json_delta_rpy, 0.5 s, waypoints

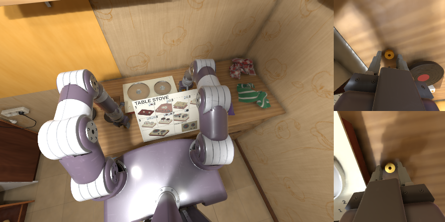R 583 -287 22, 26 0 -97, -3 -100 -1, 44. L 384 181 36, 1 -1 -100, 53 85 0, 44. Base. Camera 7 -16 831, 46 -11 -88, -23 -97 0

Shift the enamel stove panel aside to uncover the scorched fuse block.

{"right": {"position": {"x": -0.3, "y": -0.1, "z": 0.2}}, "left": {"position": {"x": 16.9, "y": 1.4, "z": 53.4}, "rotation": {"roll": -0.5, "pitch": -0.3, "yaw": -20.9}, "grip": 0.89}, "base": {"forward": 0.1, "left": 0.1, "turn_left": 0.0}}
